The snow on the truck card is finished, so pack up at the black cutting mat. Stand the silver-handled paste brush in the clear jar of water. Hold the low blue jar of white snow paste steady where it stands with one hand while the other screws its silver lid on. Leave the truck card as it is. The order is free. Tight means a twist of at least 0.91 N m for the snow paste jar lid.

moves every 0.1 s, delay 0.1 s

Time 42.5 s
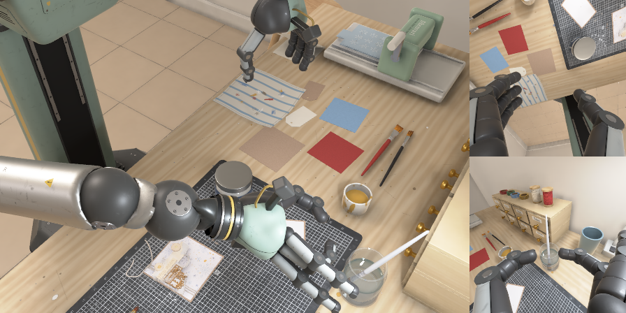C547 R535646348593536510510501401030t500475629i523602629m500523631r477602629e394623358 L519632429499600504413501450084t500552645i523450647m500450646r477450647e504545500

hold
hold
hold
hold
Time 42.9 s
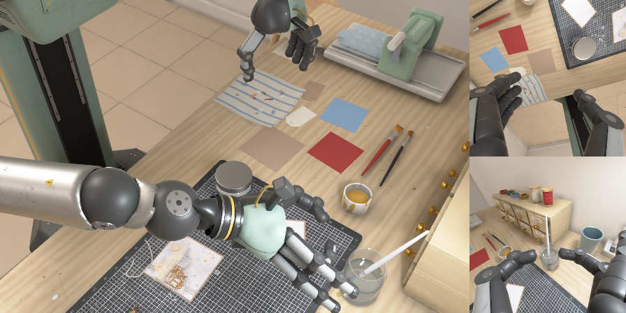C547 R535646348593536510511501401030t500475629i523603629m500523631r477602629e394623358 L519632429499600504413501450084t500552645i523450647m500450646r477450647e504545500

hold
hold
hold
hold
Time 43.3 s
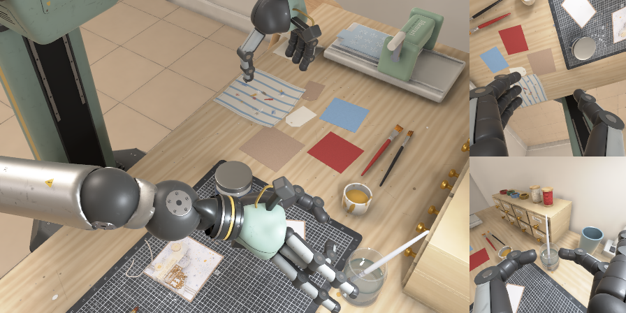C547 R535646348593536510511501401030t500475629i523603629m500523631r477602629e394623358 L519632429499600504413501450084t500552645i523450647m500450646r477450647e504545500

done
